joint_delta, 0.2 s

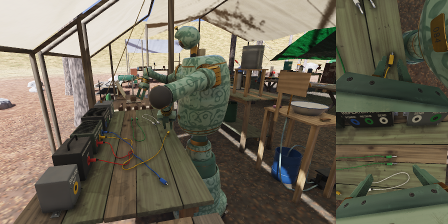R joints 22 72 -8 137 105 -107 68, 396 -324 182, 37 11 -92, 24 -97 -2, 110. L joints 86 33 -114 137 80 -64 15, 235 42 49, -14 -36 -92, -93 37 0, 31. Torso joints 340. Base. Camera 427 1017 447, -19 -94 -29, -98 20 -1

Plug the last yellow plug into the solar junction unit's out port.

L467500490479461507500500 B500500500
